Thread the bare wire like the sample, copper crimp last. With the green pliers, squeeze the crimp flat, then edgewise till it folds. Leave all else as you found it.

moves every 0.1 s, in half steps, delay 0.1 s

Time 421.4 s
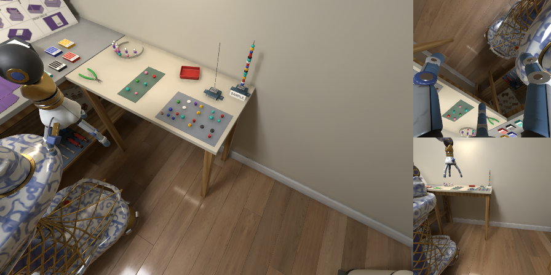C557 R411629331500600500404500527142t500418647i571541647m429541647e341538302

hold
R500496500
R500486500e500486500
R500472500e501470501
R500460500e500460500
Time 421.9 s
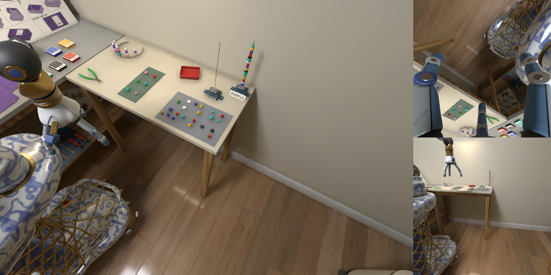C557 R412625331500600500404500527142t500418647i571541647m429541647e341535302

R500450500e497460497
R500450500e497460497
R500458500e500460500
R500462500e501460501
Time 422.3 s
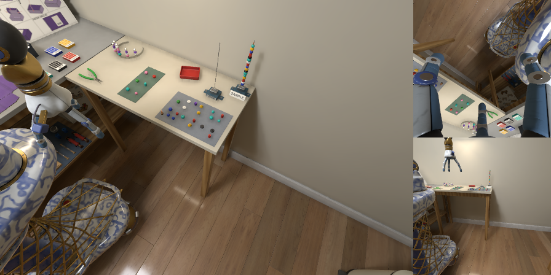C557 R412615331500600500404500527142t500418647i571541647m429541647e340527301

R500460500e500460500
R500460500e500460500
R500462500e501460501
R500462500e501460501
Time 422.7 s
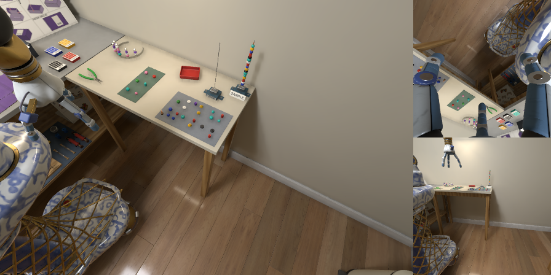C557 R412607331500600500404500527142t500418647i571541647m429541647e340520301

R500460500e500460500
R500460500e500460500
R500462500e501460501
R500470500e503460503
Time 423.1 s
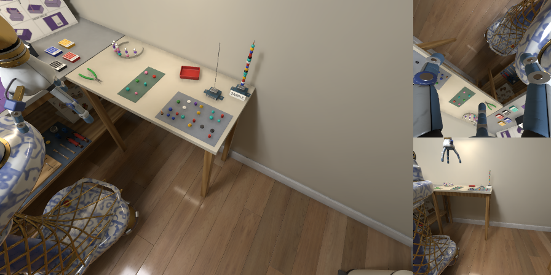C557 R411598331500600500404500527142t500418647i571541647m429541647e340509302

R500484500e504470504
hold
hold
hold
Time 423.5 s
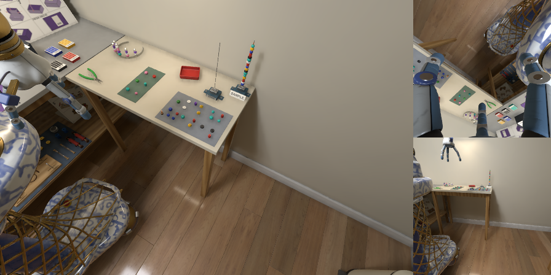C557 R411596331500600500404500527142t500418647i571541647m429541647e341505302

hold
hold
B501498499
B505491496
R501498501 B511482492
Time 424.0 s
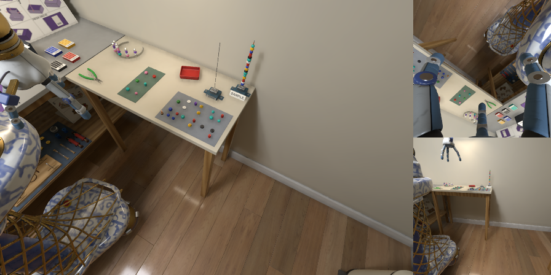C557 R412596331500600500404500527142t500418647i571541647m429541647e343505302

B517472488
B522463484
B525456480
B528451478
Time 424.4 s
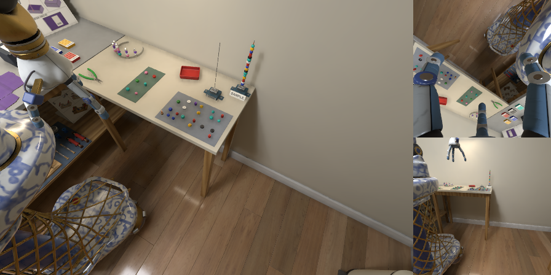C557 R425595332500600500405500530142t500418647i571541647m429541647e354505305

B531446476
B532444475
B532444475
B532445476
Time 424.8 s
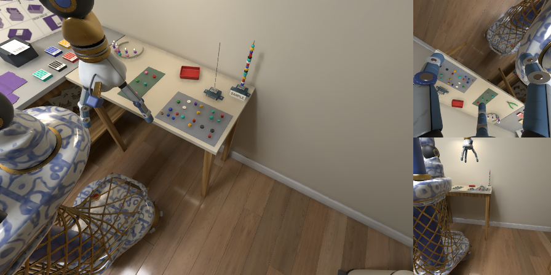C557 R454596332500600500407500537142t500418647i571541647m429541647e381505310

B530448477
B528452479
B524459482
B520466485
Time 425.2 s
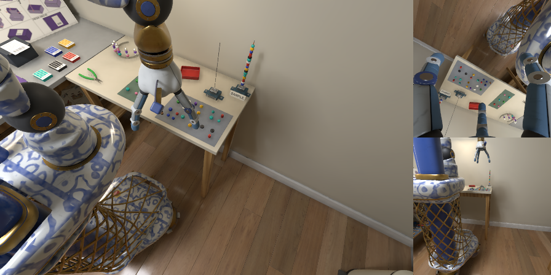C557 R485596329500600500410500544142t500418647i571541647m429541647e412505313

B515475488
B509484493
hold
hold
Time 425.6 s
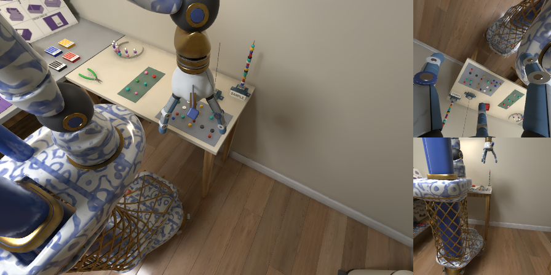C557 R496596327500600500412500547142t500418647i571541647m429541647e421505314

hold
hold
hold
hold
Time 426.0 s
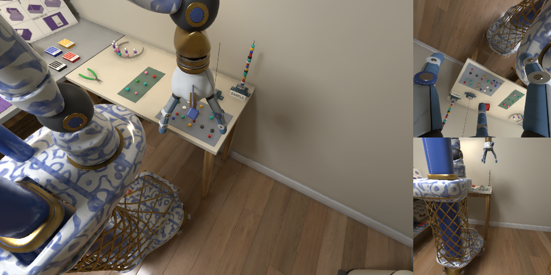C557 R496596327500600500412500547142t500418647i571541647m429541647e421505314

R500500500
hold
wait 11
R498512513504498501500t500505500i495497500m505497500
R497524528510496501500t500511500i491495500m509495500
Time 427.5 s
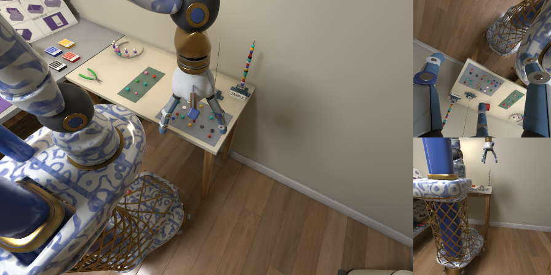C557 R496597328499600501411499546142t500419647i570540647m430540647e421505314

R498538544514496500500t500512500i490494500m510494500
R495548555518494502500t500510500i491495500m509495500
R495554564523492503500t500507500i491495500m509495500
R495556566523492503500t500505500i491495500m509495500
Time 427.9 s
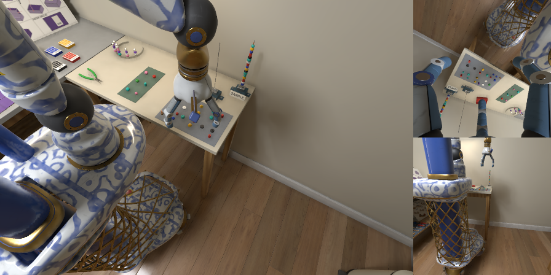C557 R495605338498599512410493543120t500432647i559534647m441534647e425505317

R495558566523494503500t500505500i491495500m509495500
R495554564521494502500t500506500i491495500m509495500
R497538545517496500500t500507500i492495500m508495500
R497522525511498500500t500508500i497498500m503498500
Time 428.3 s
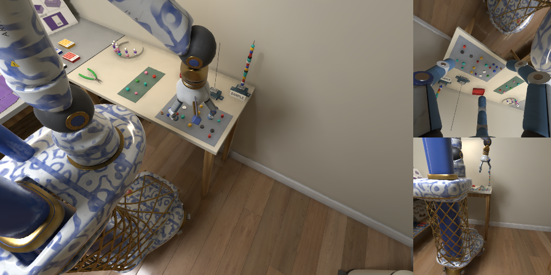C557 R493618353494596528408484536097t500440647i547527647m453527647e435505328

R498514516508498500500t500508500i497498500m503498500
R498514516506498500500t500499500i497498500m503498500
R498514516506498500500t500507500i484491498m516491498e514502503
R498514516506498500500t500501500i499499500m501499500e517502489
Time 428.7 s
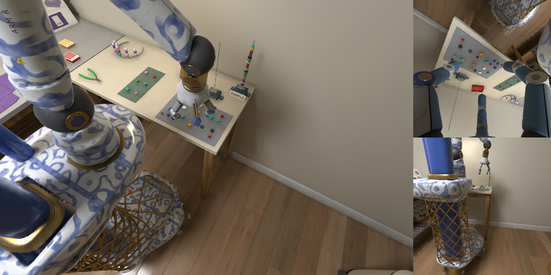C557 R493620357493595531408482534088t500445647i544525647m456525647e438506330

R498514516506498500500t500504500i502501500m498501500e519502482
R498514516506498500500e520504480
R497516520507498501500e526506475
R497522525510498501500e537510466
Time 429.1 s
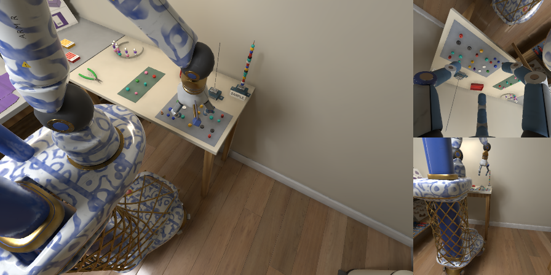C557 R492624361492593536407480531084t500449647i543525647m457525647e443507326

R500526531513496502500e544512462
R498526533513496502500e548516461
R497534540513496502500e558524454
R495546552518494502500e584542440
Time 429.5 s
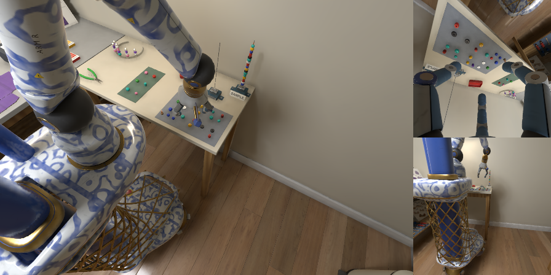C557 R492631369489590543407476527085t500449647i543525647m457525647e455510317

R495554561523494503500e601560434
R495552561521494502500e599570441
R495546552518494502500e585570453
R495534538513496502500e563560464
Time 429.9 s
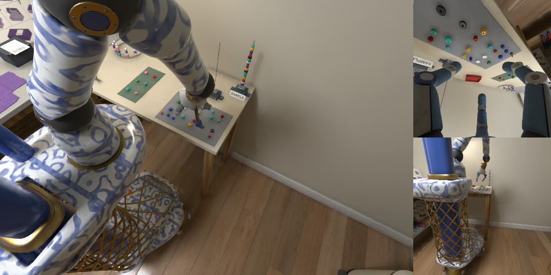C557 R491640381485583554406471519085t500449647i543525647m457525647e471521307

R497522523508498500500
R499510510
hold
hold
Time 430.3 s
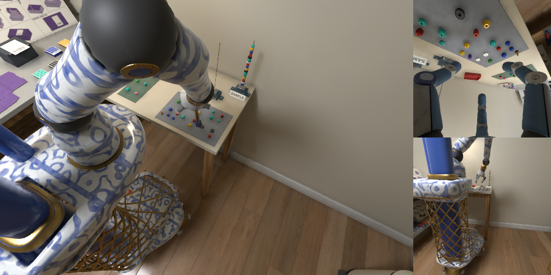C557 R490644385484579559406470516085t500449647i543525647m457525647e481530302

hold
hold
R494504503496504501500t500505500i496498500m504498500
R489508506490510501500t500510496i491495495m509495495
R483514511484516501500t500512493i490494492m510494492e497486537
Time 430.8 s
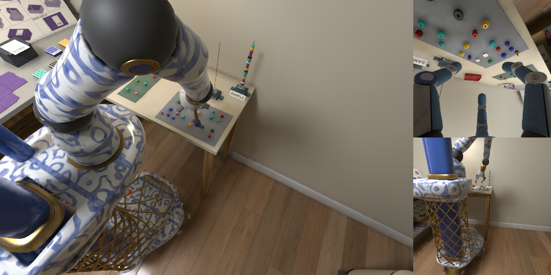C557 R489645385486581556407470520077t500453647i540523646m460523646e480529305

R480518514483520503500t500511490i490494489m510494489
R477518514482520504500t500512489i489494490m510494490
R477518514480522503500t500511492i490494493m510494493
R476518515479522501500i490495496m510495496
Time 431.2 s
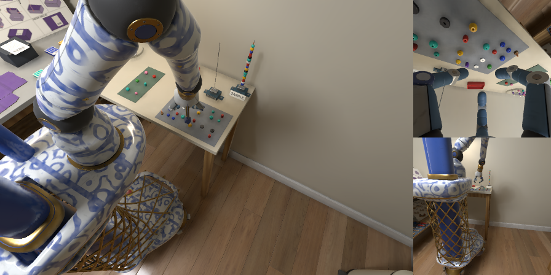C557 R484650388492588546412472539046t500469634i526515634m473515634e479525318

R476518515479522501500i494497499m508496499
R477518514480522503500t500502500i495497500
R477520514480522503500t500503500i496497500m504497500
R477520514480520503500t500506500i495497500m504498500
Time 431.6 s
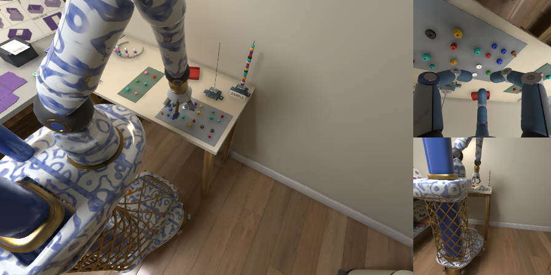C557 R479654391497594533421478557032t500473633i519511633m481511633e473521337

R477518517479520501500t500506500m503498500
R477518517479522501500t500505500i498499500
R474518517480522503500t500504500
R476520515480522503500t500502498i496498497m505497497
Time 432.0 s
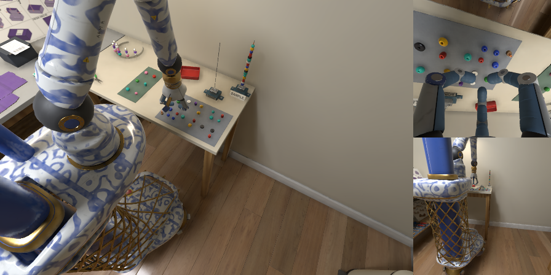C557 R474659394500598519432486572022t500480633i516509633m484509633e460520358

R476520515479520501500t500501500i500500499m500500499
R477518517479520501500t500501500i501500500m499500500
R480518514482518501500i502501501m498501501
R484514510487514501500
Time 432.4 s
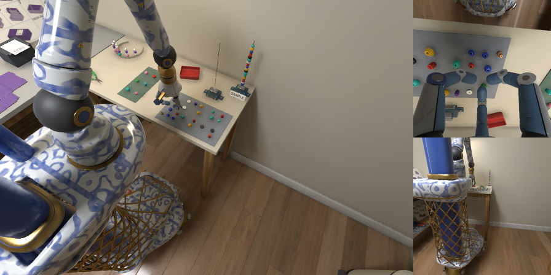C557 R470663396500600504444496583021t500481633i516509632m484509632e446525374

R490510507490510501500
R494504503
hold
R499500499
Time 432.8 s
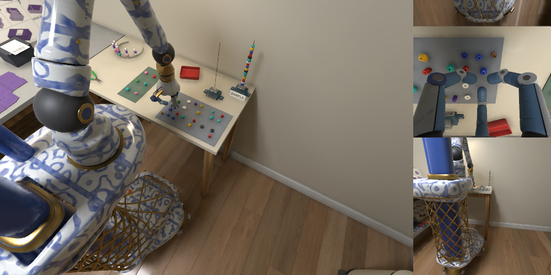C557 R468664397500600500448500585021t500482633i516509632m484509632e442527378

hold
hold
hold
R497512500
R494526500
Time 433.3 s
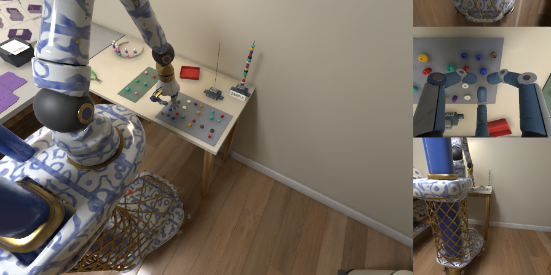C557 R468664397500600500448500585021t500482633i516509632m484509632e442527378

R496534501
R500532500
R500528500
R499522499
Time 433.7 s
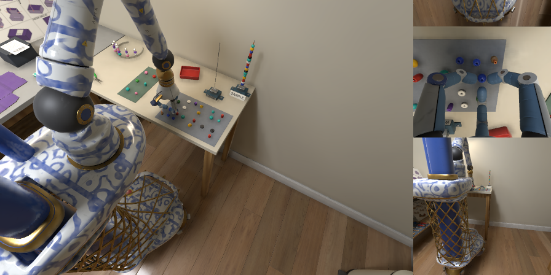C557 R467672397500600500448500585021t500482633i516509632m484509632e447532382

R500512500
hold
hold
R500500500t500503500i498499500m502499500
R500502500t500505500i496498500m504498500
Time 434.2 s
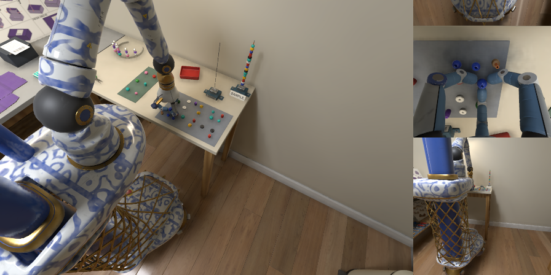C557 R467674397500600500448500585020t500482632i516509632m484509632e449533383

Rt500505500
Rt500504500i496498500m504498500
Rt500500499i498499499m502499499
Ri498499498m502499498
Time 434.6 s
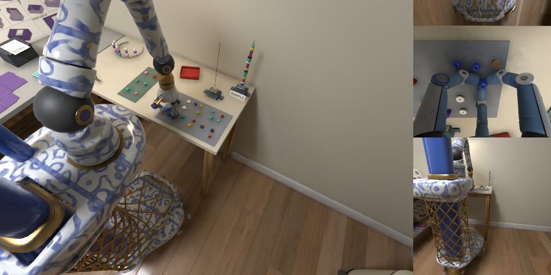C557 R467674397500600500448500585015t500486633i514508633m486508633e449533383

hold
R500502500t500501499
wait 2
Rt500503499i496498498m504498498
R500496500t500505497i494496496m506496496
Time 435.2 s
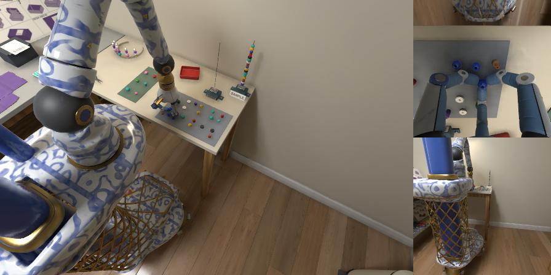C557 R467674397500600500448500585015t500485632i514508632m487508632e449534383

R500478500i493496496m507496496
R501458501
R513436507t500504498
R527420513
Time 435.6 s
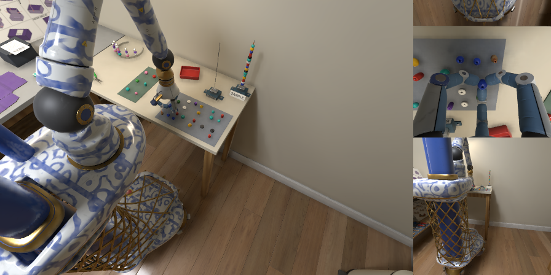C557 R468668397500600500448500585013t500486631i513507631m487507631e446530381

R539412520e455464471
R549412527
R553412532
R558412530
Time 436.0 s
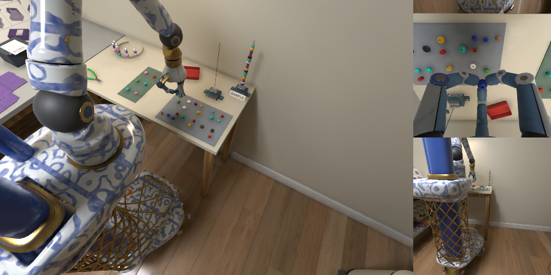C557 R477649402500600500448500585013t500486631i513507631m487507631e437522374

R559412529
R556414529
R555414530
R556412532
